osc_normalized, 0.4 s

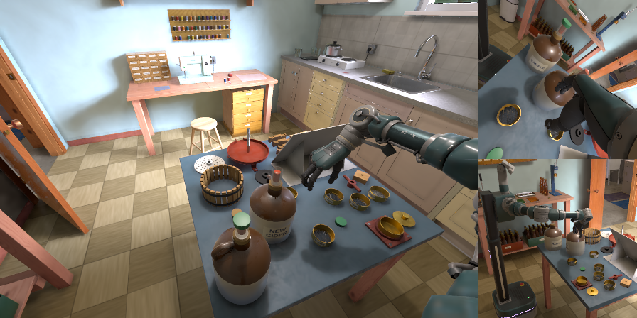R 470 -448 235, 1 1 -100, 8 100 1, 68, tips 15 6 124, 23 88 125, 6 89 125, -10 40 66, -22 39 60. Base. Camera 134 -38 678, 75 -29 -60, -37 -93 0

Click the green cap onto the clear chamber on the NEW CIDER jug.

[-0.058, -0.364, -0.440, 0.004, 0.001, -0.417, -0.43, 0.000, 0.000, 0.000, 0.000, 0.000, 0.000, 0.000, 0.000, 0.000, 0.000, 0.000, 0.000, 0.000, 0.000, 0.000, 0.000, 0.000, 0.000]
